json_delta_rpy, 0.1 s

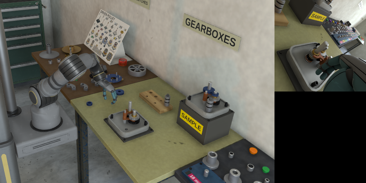R 375 -34 106, 2 1 -100, 32 -95 0, 41, tips 13 13 104, 20 66 105, 5 66 105. Base. Camera -259 -1198 947, 49 71 -51, 84 -53 6

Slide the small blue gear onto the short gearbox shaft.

{"arm": {"position": {"x": -5.1, "y": 20.7, "z": -7.1}, "rotation": {"roll": -0.3, "pitch": 0.3, "yaw": 2.8}}}
